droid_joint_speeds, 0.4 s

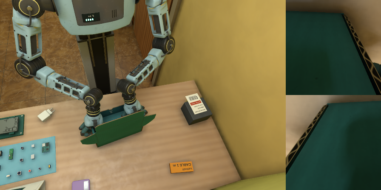R joints 9 25 -47 99 -7 -78 -37, 447 -172 11, 46 -23 -86, 10 97 -20, 13, tips 19 -14 108, 19 14 104, -19 15 106, -19 -13 110. L joints 24 17 -66 91 1 -80 -22, 443 58 9, 45 12 -89, -7 99 10, 16, tips 19 16 108, 19 -16 107, -19 -17 107, -19 15 109. Torso joints 757. Base. Camera 767 -147 915, -43 28 -86, 39 92 11

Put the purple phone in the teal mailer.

[0.08, 0.14, 0.30, 0.32, 0.80, -0.32, -0.42, 0.70, 0.000, -0.012, 0.002, 0.000, 0.012, 0.008, 0.000, 0.008, 0.004, 0.000, -0.013, 0.000, 0.11, 0.03, 0.25, 0.29, 0.58, -0.41, -0.31, 0.70, 0.000, 0.011, 0.002, 0.000, -0.007, 0.003, 0.000, -0.007, 0.003, 0.000, 0.013, 0.001, 0.001, 0.000, 0.000, 0.000]
